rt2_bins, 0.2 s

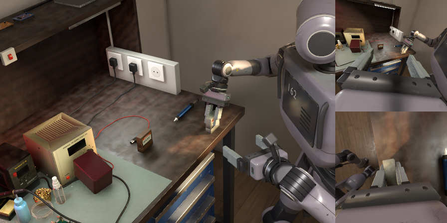R 332 -322 39, 29 30 -91, 71 -70 0, 28. L 369 151 283, 27 -95 -15, -96 -27 -5, 94. Camera 676 1004 1001, -11 -83 -55, -98 18 -8

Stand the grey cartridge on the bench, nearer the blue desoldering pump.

0 129 128 130 128 128 125 223 128 128 128 128 128 128 0
